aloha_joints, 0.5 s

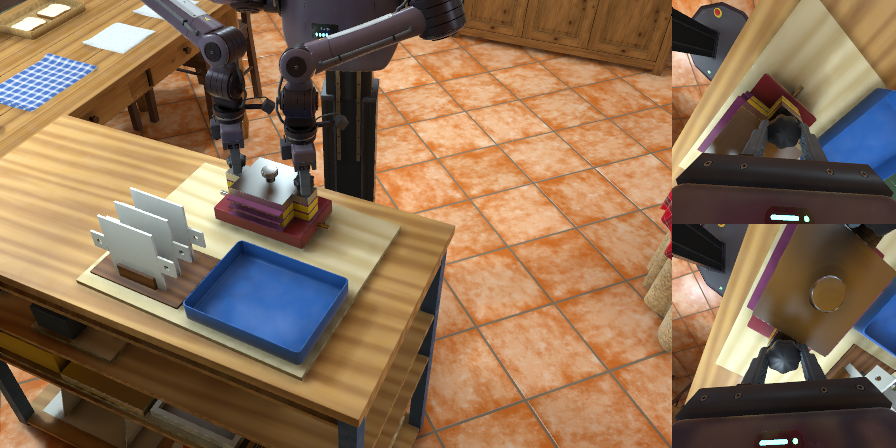R joints 125 49 -131 126 -67 10 -126, 390 -218 151, 0 0 -100, 96 28 0, 42. L joints 107 2 -111 88 -70 18 102, 454 -50 151, 1 0 -100, 96 28 0, 42. Torso joints 784. Base. Camera 1584 166 1052, -74 -10 -67, -11 99 -2
[1.876, 0.036, -1.932, 1.543, -1.224, 0.306, 1.789, 0.38, 2.180, 0.863, -2.285, 2.193, -1.171, 0.177, -2.194, 0.38, 0.784, 0.000, 0.000, 0.000]

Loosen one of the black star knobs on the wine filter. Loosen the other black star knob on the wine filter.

[1.852, 0.040, -1.903, 1.530, -1.261, 0.287, 2.281, 0.49, 2.164, 0.871, -2.264, 2.192, -1.185, 0.173, -2.712, 0.49, 0.784, 0.000, 0.000, 0.000]
